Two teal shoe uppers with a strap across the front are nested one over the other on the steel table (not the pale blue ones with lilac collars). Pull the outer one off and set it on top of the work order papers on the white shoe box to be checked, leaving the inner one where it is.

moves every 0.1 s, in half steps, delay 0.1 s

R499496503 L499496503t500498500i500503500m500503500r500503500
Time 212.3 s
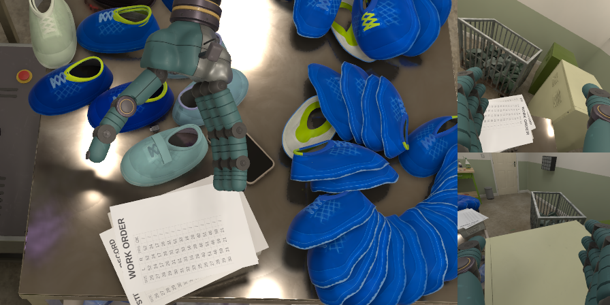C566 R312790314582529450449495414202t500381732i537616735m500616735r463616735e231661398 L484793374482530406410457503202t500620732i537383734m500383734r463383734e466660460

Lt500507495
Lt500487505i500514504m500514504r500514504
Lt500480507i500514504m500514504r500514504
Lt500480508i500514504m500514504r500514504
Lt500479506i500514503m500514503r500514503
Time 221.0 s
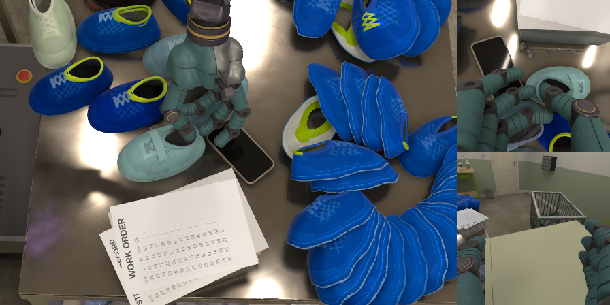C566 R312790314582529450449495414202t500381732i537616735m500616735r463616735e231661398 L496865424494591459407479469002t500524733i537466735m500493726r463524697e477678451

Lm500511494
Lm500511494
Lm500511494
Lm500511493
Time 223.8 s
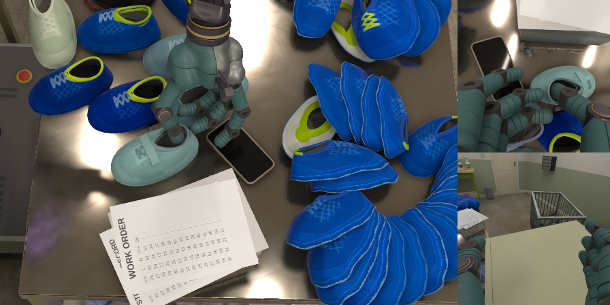C566 R312790314582529450449495414202t500381732i537616735m500616735r463616735e231661398 L496865424494591459407479469017t500551732i537466735m500506718r463524697e477678451

Lm500497504
Lm500497504
Lm500497504
Lm500497504
Lm500497504
Lm500496504
hold
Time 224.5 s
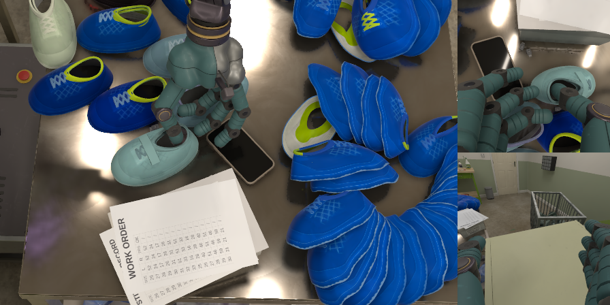C566 R312790314582529450449495414202t500381732i537616735m500616735r463616735e231661398 L496865424494591459407479469025t500551732i537466735m500498728r463524697e477678451

L492486501m500498502
L480470498
L478466499
L485478499
hold
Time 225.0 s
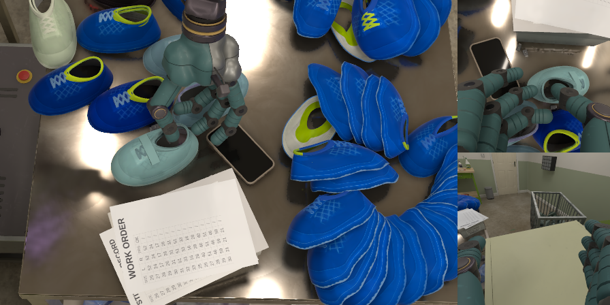C566 R312790314582529450449495414202t500381732i537616735m500616735r463616735e231661398 L494861424494591459407480469027t500551732i537466735m500496729r463524697e474674452

hold
hold
L499496503t500486500m500503498
Lt500492503
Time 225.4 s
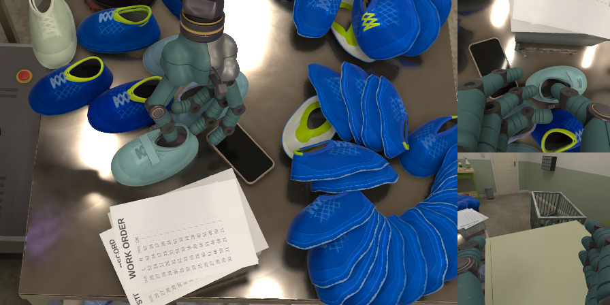C566 R312790314582529450450495414202t500381732i537616735m500616735r463616735e231661398 L493861424494591459407479469027t500551732i537466735m500496729r463524697e474674452

Lt500492503m500502498
Lt500491502
Lt500487500
Lt500486499
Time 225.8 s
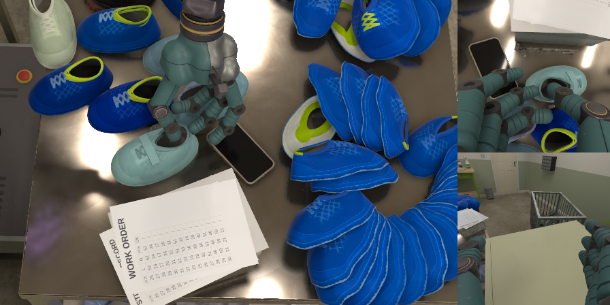C566 R312790314582529450449495414202t500381732i537616735m500616735r463616735e231661398 L493861424494591459407479469013t500540735i537466735m500499727r463524697e474674452

Lt500486499
Lt500486498
Lt500486498
hold
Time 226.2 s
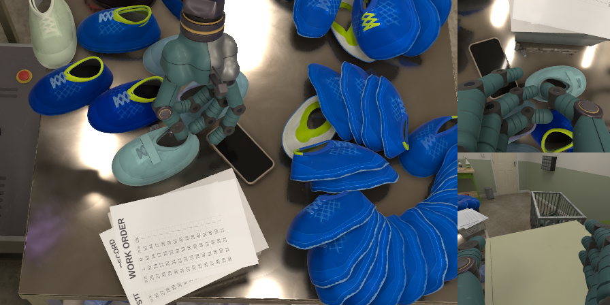C566 R312790314582529450449495414202t500381732i537616735m500616735r463616735e231661398 L493861424494591459407479469001t500527734i537466735m500498727r463524697e474674452

hold
hold
hold
L498480501
L498462501
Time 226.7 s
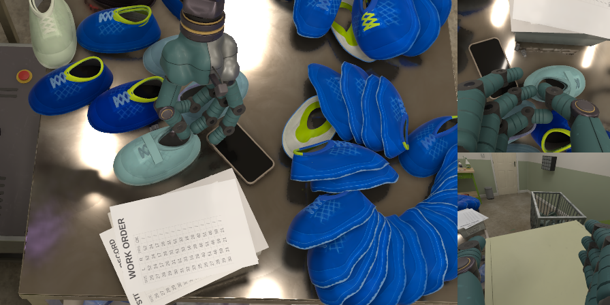C566 R312790314582529450449495414202t500381732i537616735m500616735r463616735e231661398 L493861424494591459407479469000t500522734i537466735m500495728r463524697e474673452

L498436501
L496422499500500500500
L498412494
L495412487
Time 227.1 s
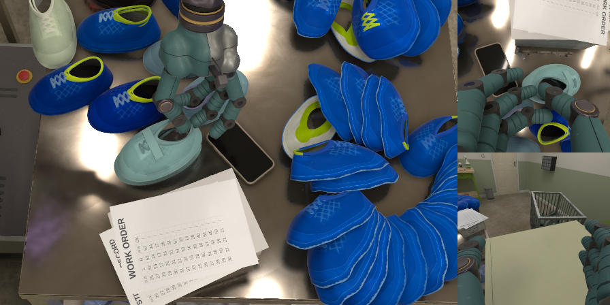C566 R312790314582529450449495414202t500381732i537616735m500616735r463616735e231661398 L493848423495591459407480468000t500522734i537466735m500495728r463524697e465661454

L495422474
L496438465
L496464472
hold
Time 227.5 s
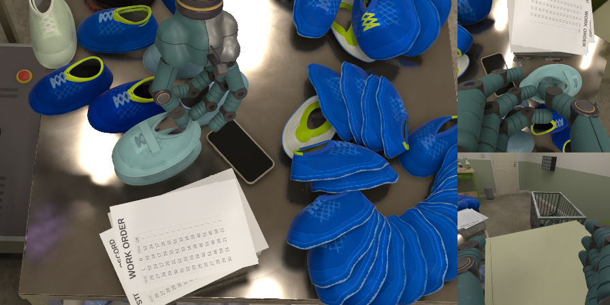C566 R312790314582529450449495414202t500381732i537616735m500616735r463616735e231661398 L493835419495591459407480468000t500522734i537466735m500495728r463524697e458652454

L499496503
hold
hold
hold
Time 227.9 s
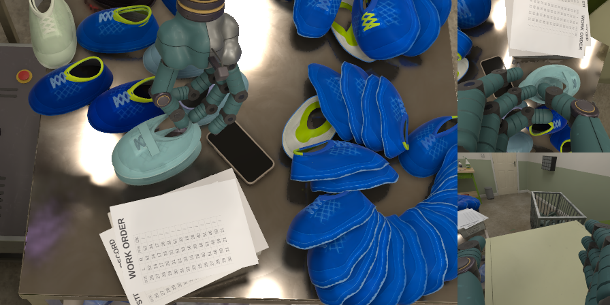C566 R312790314582529450450494414202t500381732i537616735m500616735r463616735e231661398 L493834417494591459407480469000t500522734i537466735m500495728r463524697e457651454

hold
hold
hold
hold
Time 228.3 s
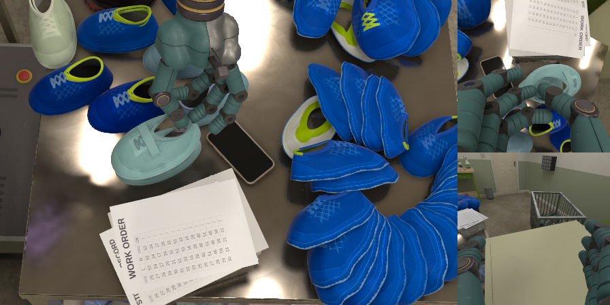C566 R312790314582529450449495414202t500381732i537616735m500616735r463616735e231661398 L493834417494591459407480469000t500522734i537466735m500495728r463524697e457651454

hold
hold
hold
hold
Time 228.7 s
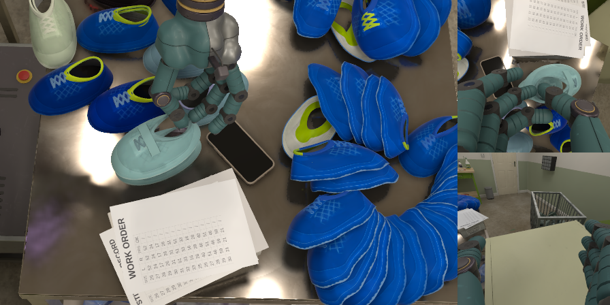C566 R312790314582529450449495414202t500381732i537616735m500616735r463616735e231661398 L493834417494591459407480469000t500522734i537466735m500495728r463524697e457651454

hold
hold
hold
hold
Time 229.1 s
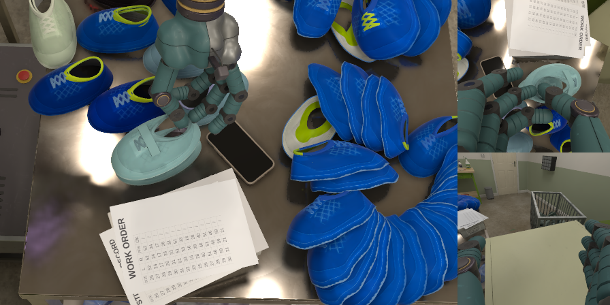C566 R312790314582529450449495414202t500381732i537616735m500616735r463616735e231661398 L493834417494591459407480469000t500522734i537466735m500495728r463524697e457651454

L505486477499498503500
L512478451498498505500
L520472423498500507500
L522476412499500509500
L526480400497498510500
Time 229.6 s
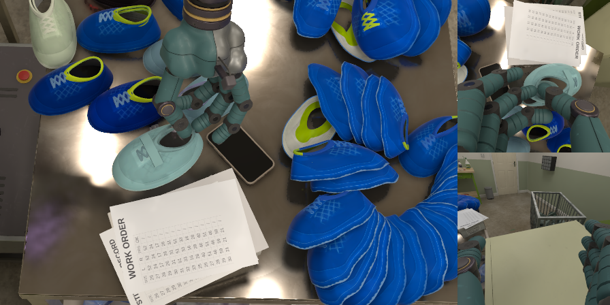C566 R312790314582529450449494414202t500381732i537616735m500616735r463616735e231661398 L495831409491590458408476468000t500522734i537466735m500495728r463524697e456652451

L527490397495498510500
L527504397494498508500
L527518402494498508500
L522530418
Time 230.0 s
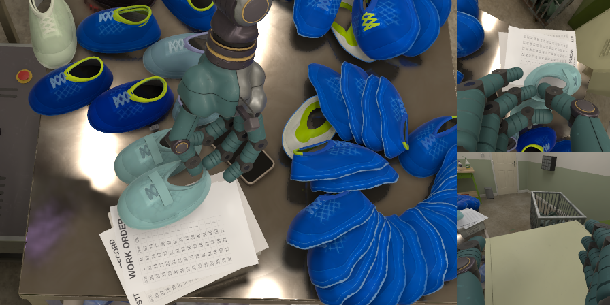C566 R312790314582529450449494414202t500381732i537616735m500616735r463616735e231661398 L501830388485589457411469467000t500522734i537466735m500495728r463524697e458657441

L516540437494498502500
L509542461
L505540479
L502530493
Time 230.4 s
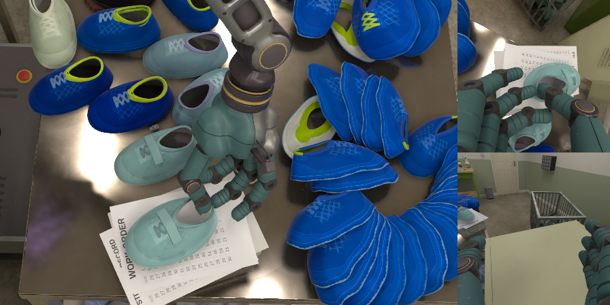C566 R312790314582529450449495414202t500381732i537616735m500616735r463616735e231661398 L505838374481588456412464468000t500522734i537466735m500495728r463524697e463668432

L500520500
hold
L497500503499498498500
hold
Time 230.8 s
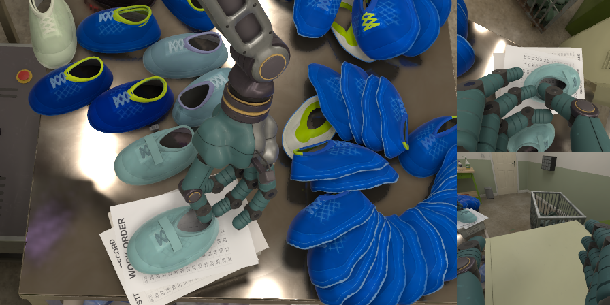C566 R312790314582529450449495414202t500381732i537616735m500616735r463616735e230661398 L505843372482587455412465468000t500522734i537466735m500495728r463524697e465672431

hold
hold
Lt500506497i500509500m500477507r500460533
L499496503t500513496i500503500m500467508r500457533
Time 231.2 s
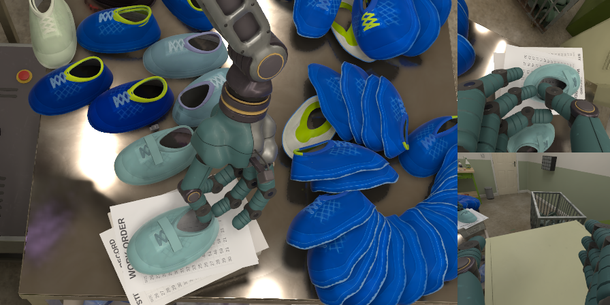C566 R312790314582529450449495414202t500381732i537616735m500616735r463616735e231661398 L505843372483587455412465467000t500522734i537466735m500495728r463524697e465672431

Lt500521496i500496500m500458507r500458526
Lt500521499i500487500m500476502r500464512
Lt500519501i500483500m500486499r500467506
Lt500517501i500482500m500490499r500473504
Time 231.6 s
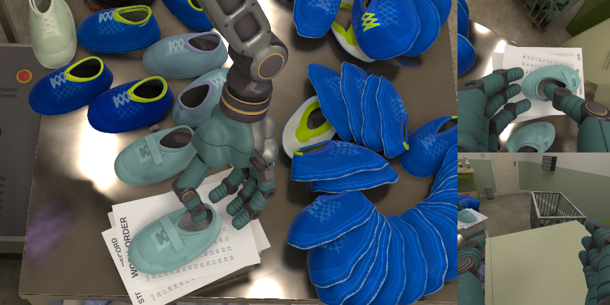C566 R312790314582529450450495414202t500381732i537616735m500616735r463616735e231661398 L505843372483587455412466467054t500539731i537465735m500456736r463478730e465672431

Lt500514501i500485500m500490499r500479501
hold
hold
Li500498500
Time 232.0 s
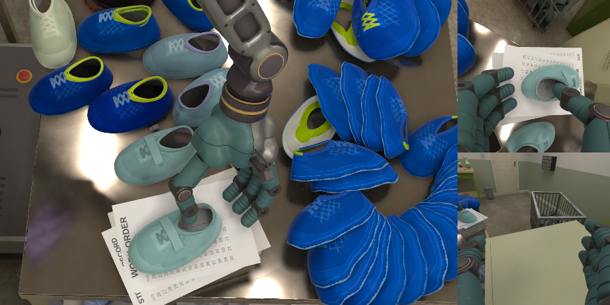C566 R312790314582529450449495414202t500381732i537616735m500616735r463616735e231661398 L505843372483587455412465467081t500556732i537447735m500446735r463448734e465672431

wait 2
L498494501
L498492501
L496484501
L492472501
